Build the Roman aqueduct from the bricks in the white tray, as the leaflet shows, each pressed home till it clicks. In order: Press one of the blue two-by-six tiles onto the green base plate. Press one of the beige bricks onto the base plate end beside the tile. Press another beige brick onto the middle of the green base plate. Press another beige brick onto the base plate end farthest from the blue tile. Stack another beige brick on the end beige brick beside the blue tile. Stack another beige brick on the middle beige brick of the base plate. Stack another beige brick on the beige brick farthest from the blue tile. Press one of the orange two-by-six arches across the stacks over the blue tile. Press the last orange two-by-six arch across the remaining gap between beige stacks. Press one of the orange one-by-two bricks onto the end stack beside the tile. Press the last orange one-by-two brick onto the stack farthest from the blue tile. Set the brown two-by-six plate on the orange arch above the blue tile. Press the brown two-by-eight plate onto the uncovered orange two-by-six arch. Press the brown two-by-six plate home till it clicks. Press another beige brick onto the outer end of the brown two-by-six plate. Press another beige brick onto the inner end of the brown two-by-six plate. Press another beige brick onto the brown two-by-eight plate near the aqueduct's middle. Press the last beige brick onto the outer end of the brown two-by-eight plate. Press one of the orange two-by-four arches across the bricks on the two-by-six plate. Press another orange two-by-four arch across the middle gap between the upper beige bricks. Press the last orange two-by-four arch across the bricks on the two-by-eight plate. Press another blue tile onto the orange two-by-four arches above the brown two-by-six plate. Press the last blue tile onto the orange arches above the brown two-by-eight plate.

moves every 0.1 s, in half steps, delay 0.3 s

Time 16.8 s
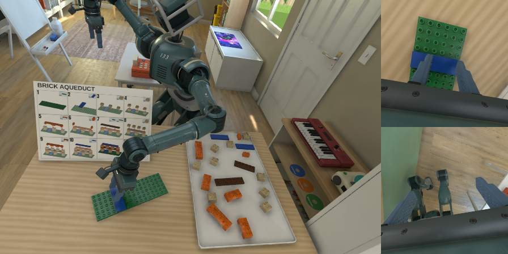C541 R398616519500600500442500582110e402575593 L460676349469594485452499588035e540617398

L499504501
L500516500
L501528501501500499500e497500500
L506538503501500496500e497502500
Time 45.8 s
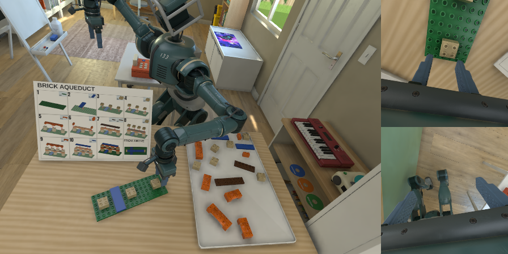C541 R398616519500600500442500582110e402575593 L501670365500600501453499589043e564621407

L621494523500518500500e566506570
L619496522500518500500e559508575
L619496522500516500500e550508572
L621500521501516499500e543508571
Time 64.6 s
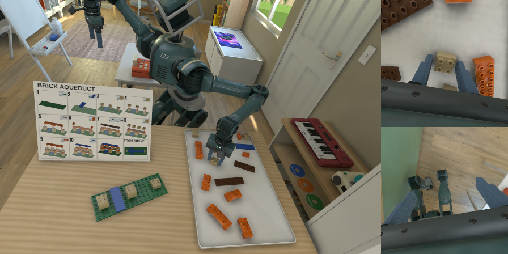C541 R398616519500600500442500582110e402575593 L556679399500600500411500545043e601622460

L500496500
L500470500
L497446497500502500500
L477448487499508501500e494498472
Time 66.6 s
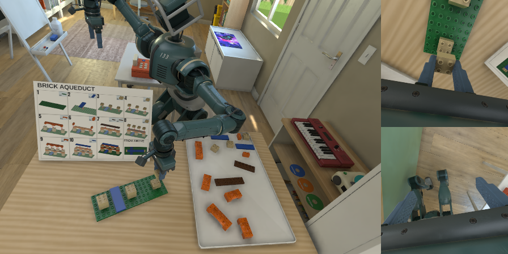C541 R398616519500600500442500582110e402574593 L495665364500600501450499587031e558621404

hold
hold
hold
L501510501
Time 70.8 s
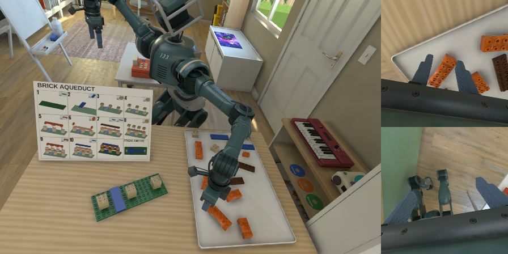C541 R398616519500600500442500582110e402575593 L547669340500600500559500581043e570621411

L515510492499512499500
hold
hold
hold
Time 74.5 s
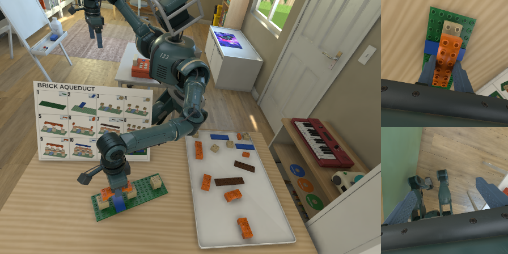C541 R398616519500600500442500582110e402575593 L463666346499600500451500587031e519622396

L499506501
L499510501501502499500
L500510500
L500508500
L500506500
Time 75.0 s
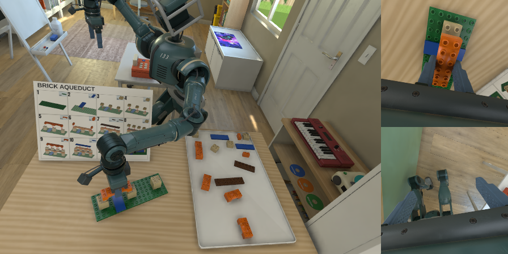C541 R398616519500600500442500582110e402575593 L463667346500600500451500587031e519623396

L500508500
L500514500
L501520501
L503528500501500499500
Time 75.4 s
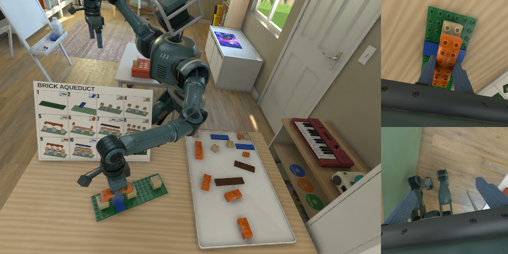C541 R398616519500600499442500582110e402575593 L463668346500600501452499588031e519623396

L503530500
hold
hold
L501516501
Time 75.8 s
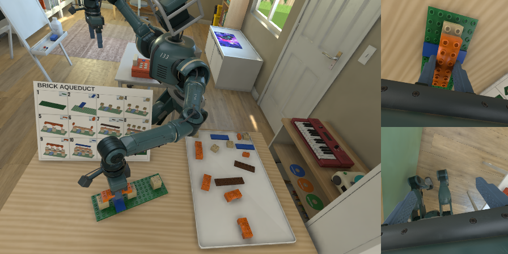C541 R398616520500600499442501582110e402575593 L463669346500600500452500588031e519624396

L500504500501500499512
L500502500
L500500500
hold
L500494500
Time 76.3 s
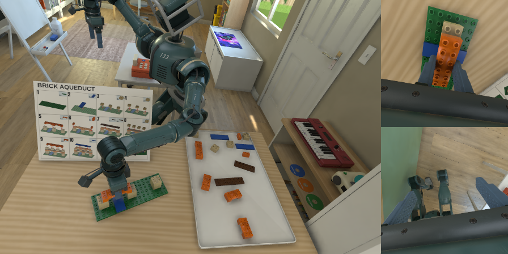C541 R398616519500600500442500582110e402575593 L463670346500600500452500588039e519624396

L500474500
L503452503500498500500
L523448516500492500500
L548456534500482500500
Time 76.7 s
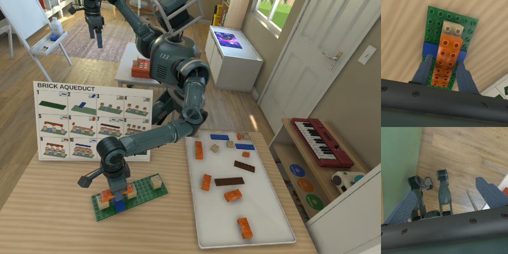C541 R398616519500600500442500582110e402575593 L463669346500600501452500587043e518623396

L575466552500474500500
L591474564500470500500
L594490567501470501500
L585504561501474501500
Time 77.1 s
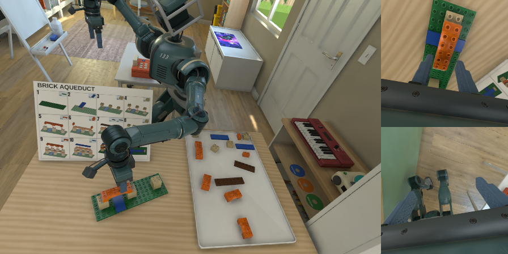C541 R398616519500600500442500582110e402575593 L468659350500600500446500584043e525621396

L562512545501480499500
L539512529501488499500
L519510512503494500500
L507504504
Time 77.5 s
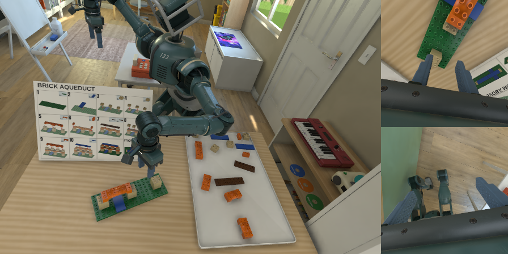C541 R398616519500600500442500582110e402575593 L487657363499600499430500571043e550621400

hold
hold
B500500501
B503497508
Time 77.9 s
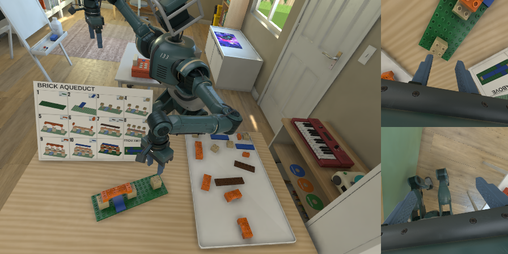C541 R398616519500600500442500582110e402575593 L493658367500600500425500567043e556621403

B508492521
B514486536
B519482549
B524478559
B527476567
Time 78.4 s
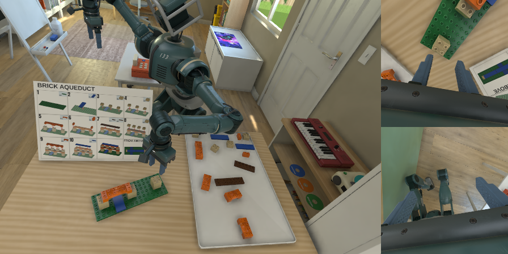C541 R397616517500600499440500580110e398575590 L495658367500600500424500565043e558621405

B529474571
B530474573
B529475571
B526477565
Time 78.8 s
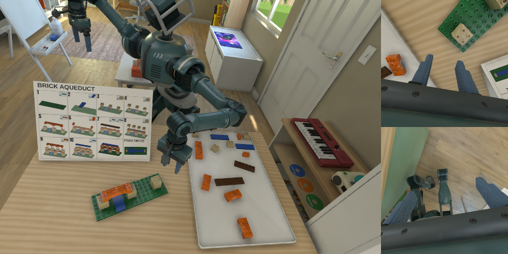C541 R386616497500600500426500567110e369575567 L511658370500600500412500548043e566621422

B522480556
B518484545
B512488532
B506494517
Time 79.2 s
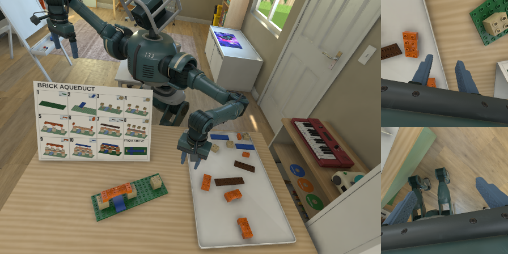C541 R378616475500600500413500550110e349575541 L527658376500600500404500529043e571621437

hold
hold
hold
hold
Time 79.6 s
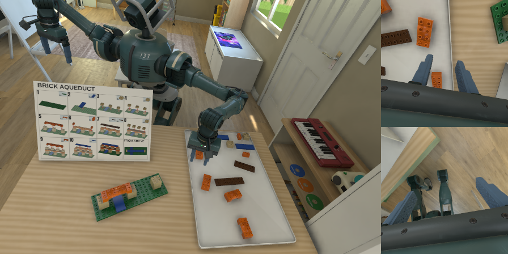C541 R376616466500600500410500543110e344575532 L533658380500600500402500522043e571621443

hold
hold
L502498513500498500500
L505498530500494500500
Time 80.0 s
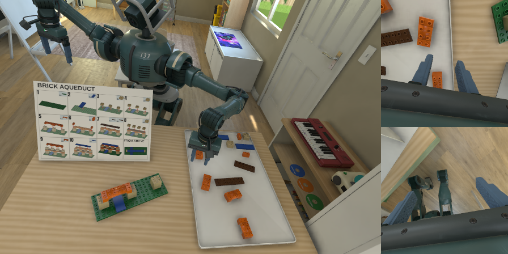C541 R377616467500600500410500543110e344575533 L534658380500600500402500522043e572621442

L509506555500490500500
L512516575500486500500
L514530590500482500500
L514542599500480500500
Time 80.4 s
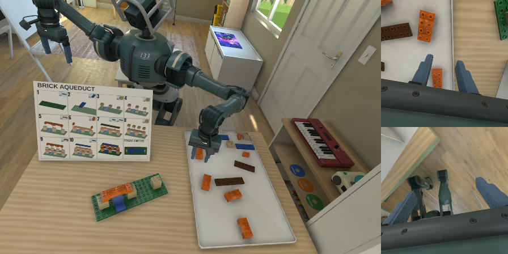C541 R377616466500600500410500543110e344575532 L535659386500600500402500518043e575621448

L513546592501480501500
L512546575501482501500
L509538549500488500500
L504528528500492500500e506500528
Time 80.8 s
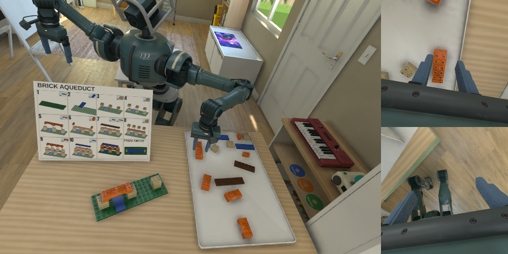C541 R377616467500600500410500543110e344575532 L538667406500600499400500504043e583618466

L502514513
L500504503
hold
hold
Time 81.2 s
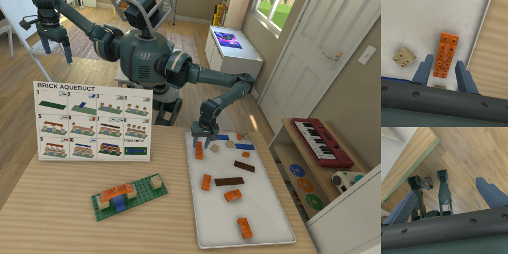C541 R377616466500600500410500543110e344575532 L539673413500600499400500497043e585617473

L499522501
L499542501
L501536501
L500518500500500500460
L500506500500500500460
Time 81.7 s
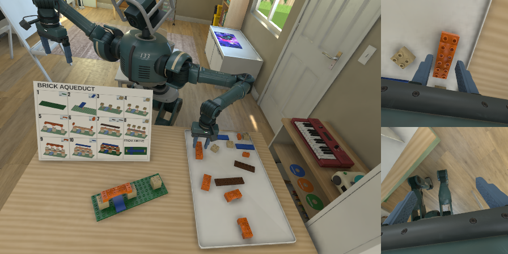C541 R377616467500600500410500543110e344575532 L539675414500600500400500497043e585617473

L500502500500500500460
hold
L500494500
L500470500
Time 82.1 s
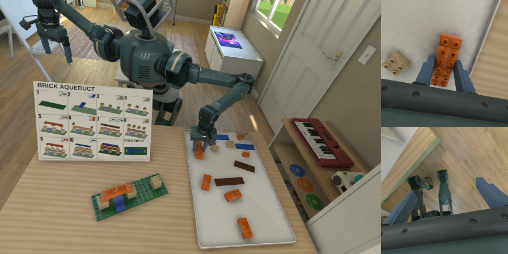C541 R377616466500600500410500543110e344575532 L539680414500600500400500497032e585617473

L496446496500502500500
L480446478500512500500
L461458457500526500500
L439464437501538499500
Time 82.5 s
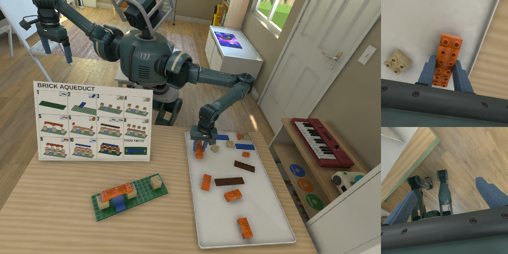C541 R377616466500600500410500543110e344575532 L539677414500600500400500497031e585617473

L426466422500544500500
L418468415500548500500
L417472413499550501500e432512389
L415478412499550501500e423506398
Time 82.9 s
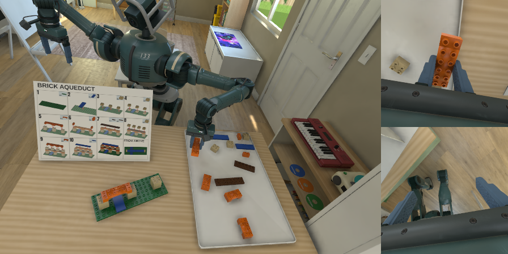C541 R377616467500600500410500543110e344575532 L529666403500600500402500519031e579621454

L415484412497548500500e415502406
L415488412497548500500e410500415
L417492410497548500500
L420498413497548500500
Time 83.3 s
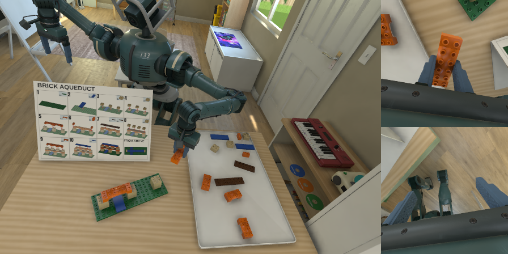C541 R377616466500600499410500543110e344574532 L513661387499600501413499549031e567622437

L426504422499544501500
L443508438497534500500
L462510456497522500500
L482510475497512500500
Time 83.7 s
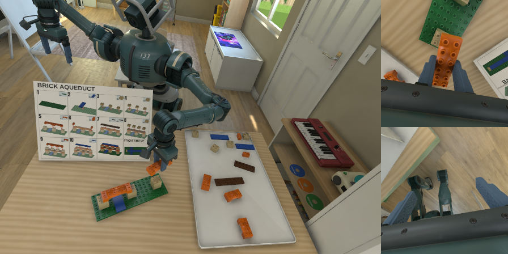C541 R377616466500600500410500543110e344575532 L494659368499600501436499577031e546622420

L497510492
hold
hold
L500500500
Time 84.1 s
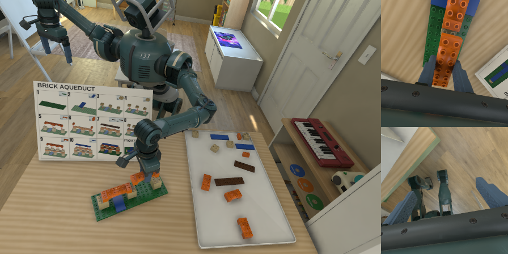C541 R377616466500600500410500543110e344575532 L485661358499600500452500587031e533622415

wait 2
L499506499501500499500
L499514499
L499526499
L500532500
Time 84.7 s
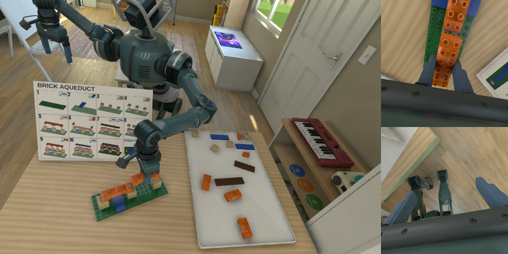C541 R377616466500600500410500543110e344575532 L485661358499600500451500587031e533622415

L499526499
L496514499
L496506499
L499508499
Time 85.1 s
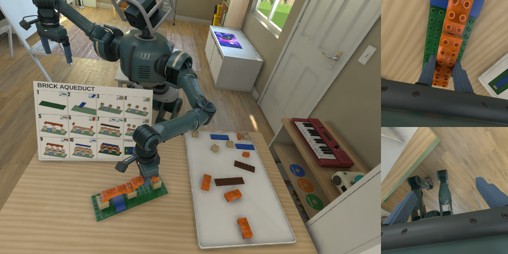C541 R377616466500600500410500543110e344575532 L485667358500600500451500587031e533624415

L500516500
L501522501503500500500
L501530501
L501532501
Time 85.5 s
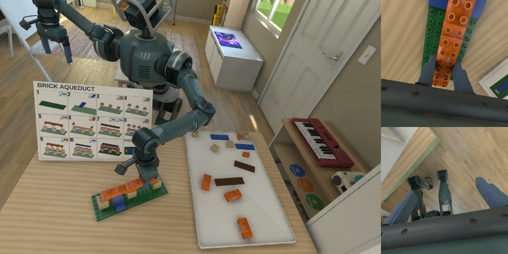C541 R377616467500600500410500543110e344575532 L484669358500600500451500587031e532625414

L503534503
hold
hold
L501518501501500499500
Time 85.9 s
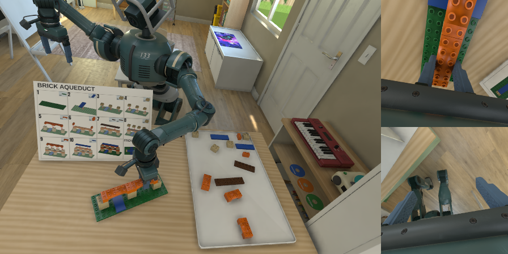C541 R377616467500600499410501543110e344575532 L484670358499600500451500587031e532625414

L500504500501500499512
L500502500
hold
L501498501500500500500
L501494501
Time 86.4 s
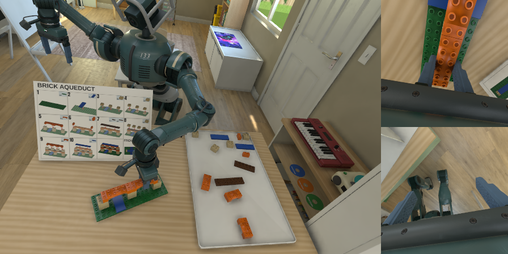C541 R377616467500600500410500543110e344575532 L484670358500600501451499587033e532625414

L500472500
L503452503500500500495
L522454518497504503500
L548472537497506506500
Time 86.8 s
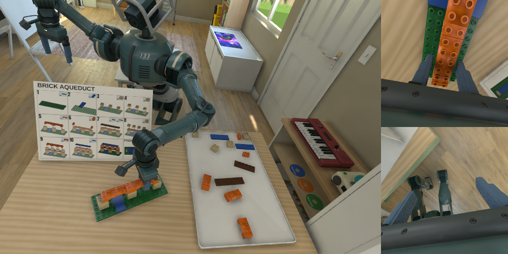C541 R377616466500600500410500543110e344575532 L484669358500600501451499587043e532625415

L572482554496508510500
L586488570496510510500
L591492575496510510500
L593494577495510511500
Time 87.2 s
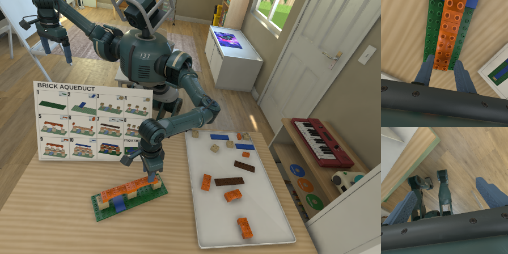C541 R377616466500600500410500543110e344575532 L491661363497600499454500589038e545623420

L593500577496510513500
L593502577498512511500
L594504575498512511500
L596506576496510513500
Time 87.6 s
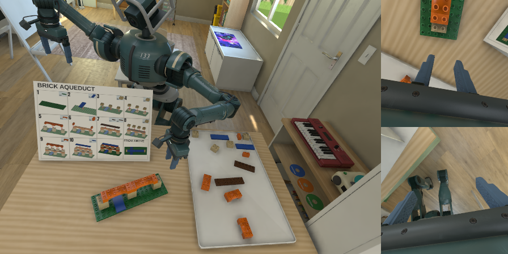C541 R377616466500600500410501543110e344575532 L511659379489599495461500592038e569623439

L594508578496510513500e552482629
L593510577498512511500
L591512575498512511500
L591512575498510511500
